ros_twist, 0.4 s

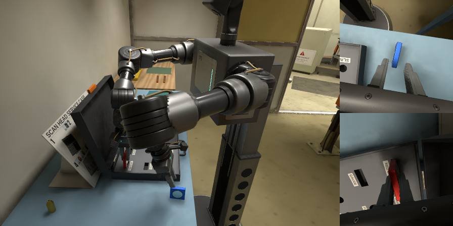R 482 51 81, 0 0 -100, 98 -21 0, 11. L 309 234 96, -32 10 -94, 30 95 0, 32. Base. Camera 458 786 697, -20 -86 -47, -98 21 3

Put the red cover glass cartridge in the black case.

right_twist: {linear: {x: -0.002, y: -0.004, z: -0.023}, angular: {x: 0.00, y: 0.00, z: 0.00}}
right_gripper: {position: 0.000}
left_twist: {linear: {x: 0.000, y: 0.000, z: 0.000}, angular: {x: 0.00, y: 0.00, z: 0.00}}
left_gripper: {position: 0.032}
cmd_vel: {linear: {x: 0.000, y: 0.000}, angular: {z: 0.000}}
